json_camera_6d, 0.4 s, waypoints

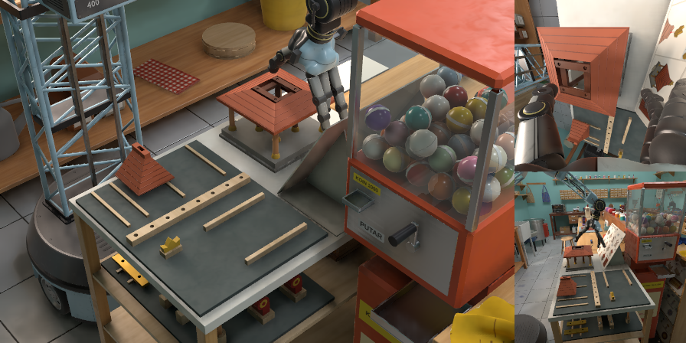R 97 -191 1888, -21 60 77, 63 69 -36, 152, tips 0 -89 176, 30 124 158, 0 86 178, -30 124 157. Camera 2041, -2 -79 -62
{"arm": {"position": [0.097, -0.191, 1.888], "rotation": [0.747, -0.410, 0.523, 0.631, 0.686, -0.363], "gripper": 0.152, "thumb": [0.000, -0.089, 0.176], "index": [0.030, 0.124, 0.158], "middle": [0.000, 0.086, 0.178], "ring": [-0.030, 0.124, 0.157]}}

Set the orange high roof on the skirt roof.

{"arm": {"position": [0.063, -0.208, 1.861], "rotation": [0.672, -0.459, 0.581, 0.711, 0.620, -0.333], "gripper": 0.122, "thumb": [0.000, -0.075, 0.176], "index": [0.030, 0.125, 0.157], "middle": [0.000, 0.069, 0.178], "ring": [-0.030, 0.124, 0.157]}}
